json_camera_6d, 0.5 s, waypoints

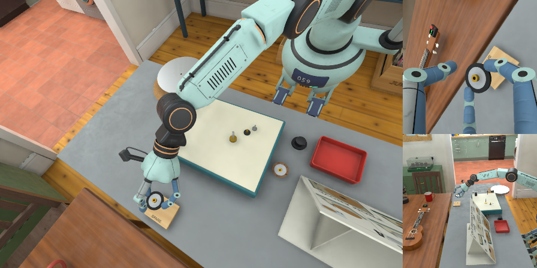R -130 176 500, -30 89 35, 46 -19 87, 49, tips 0 -31 147, 29 16 147, -29 15 147. Base. Camera 625, -15 -46 -87
{"arm": {"position": [-0.130, 0.176, 0.500], "rotation": [-0.836, -0.418, 0.354, 0.461, -0.188, 0.867], "gripper": 0.049, "thumb": [0.000, -0.031, 0.147], "index": [0.029, 0.016, 0.147], "middle": [-0.029, 0.015, 0.147]}, "base": [0.000, 0.000, 0.000]}

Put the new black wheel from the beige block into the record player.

{"arm": {"position": [-0.068, 0.104, 0.471], "rotation": [-0.837, -0.417, 0.354, 0.462, -0.191, 0.866], "gripper": 0.035, "thumb": [0.000, -0.031, 0.147], "index": [0.013, 0.013, 0.143], "middle": [-0.013, 0.013, 0.143]}, "base": [-0.001, 0.000, 0.000]}
